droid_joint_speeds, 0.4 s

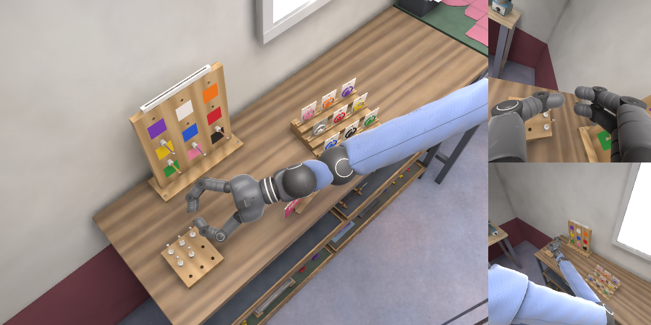R joints 27 40 -67 108 4 -16 99, 739 52 180, 65 71 -28, 72 -45 53, 15, tips 0 -19 159, 15 18 160, -15 18 161. Torso joints 911. Base. Camera 340 300 1069, 37 -41 -83, -79 -61 -5

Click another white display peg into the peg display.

[-0.57, -0.48, 0.14, -0.19, 0.97, 0.14, 0.09, 0.90, 0.000, 0.000, 0.000, 0.000, 0.000, 0.000, 0.000, 0.000, 0.000, 0.002, 0.000, 0.000, 0.000]
